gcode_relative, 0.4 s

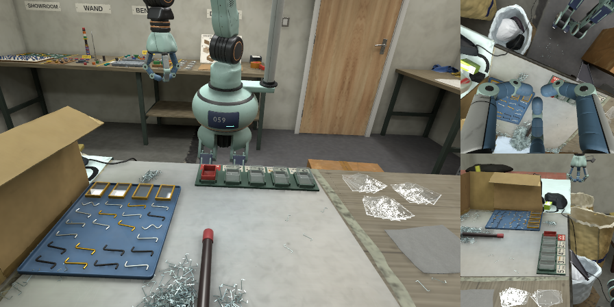R 362 -183 284, -1 0 -100, 8 100 0, 15, tips 0 -17 133, 13 8 132, -13 8 132. Base. Camera 1268 60 488, -89 -2 -45, -4 100 4

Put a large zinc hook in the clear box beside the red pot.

G91 G1 X0.0 Y0.0 Z0.0 A0.0 B0.0 C0.0 S17.3
M100 (base) 8.8 18.6 1.4
